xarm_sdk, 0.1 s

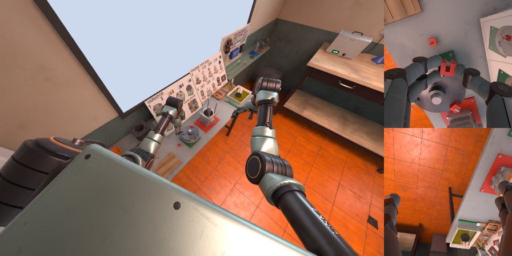R 637 -63 291, 9 2 -100, 2 100 2, 126, tips 0 -75 146, 12 74 147, -12 74 147. L 493 310 147, -4 3 -100, 65 76 0, 16, tips 0 17 145, 12 -16 147, -12 -17 147. Base. Camera 120 30 854, 51 23 -83, 41 -91 0
right.set_servo_cartesian([637.5, -62.8, 291.0, 178.6, 5.3, 178.5])
right.set_gripper_position(850)
right.move_thumb(0.0, -74.9, 145.6)
right.move_index(11.5, 73.6, 146.7)
right.move_middle(-11.5, 73.6, 146.7)
left.set_servo_cartesian([493.0, 309.8, 146.7, -179.9, -2.8, 139.6])
left.set_gripper_position(111)
left.move_thumb(0.0, 17.1, 145.3)
left.move_index(11.5, -16.2, 146.7)
left.move_middle(-11.5, -16.8, 146.6)
base.move(0.0, 0.0, 0.0)

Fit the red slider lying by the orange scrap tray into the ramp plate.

right.set_servo_cartesian([637.2, -62.9, 291.1, 178.6, 5.3, 178.5])
left.set_servo_cartesian([506.5, 284.2, 132.7, -180.3, -2.7, 132.1])
left.set_gripper_position(11)
left.move_thumb(0.0, 14.3, 144.4)
left.move_index(11.5, -13.5, 145.9)
left.move_middle(-11.5, -14.8, 145.9)
base.move(0.1, -0.1, 0.0)
